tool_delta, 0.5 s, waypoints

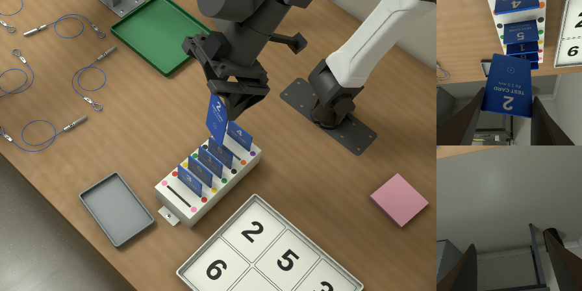R -531 746 596, -31 89 -33, 75 1 -66, 75. L 55 682 472, -43 85 -31, 45 -10 -89, 53. Camera 874, 5 86 50, 100 -6 0

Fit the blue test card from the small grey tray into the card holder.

R500500500 L531499506484510466495
